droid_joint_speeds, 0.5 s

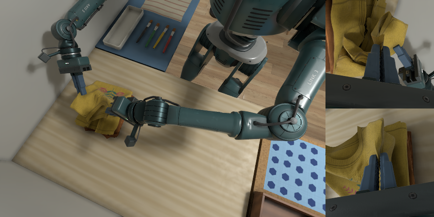R joints 61 53 -63 74 -74 51 -16, 618 -267 136, 46 60 -66, 47 -79 -39, 5. L joints 77 13 -85 70 -91 34 -105, 598 -116 162, 34 -73 -59, 24 -54 81, 3. Torso joints 399. Base. Camera 631 146 684, -29 -25 -93, -68 74 1

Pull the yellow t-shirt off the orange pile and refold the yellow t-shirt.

[-0.02, 0.03, 0.00, 0.04, -0.01, -0.07, 0.11, 0.94, -0.01, 0.00, 0.01, -0.01, 0.01, -0.01, -0.01, 1.00, 0.000, 0.000, 0.000, 0.000]
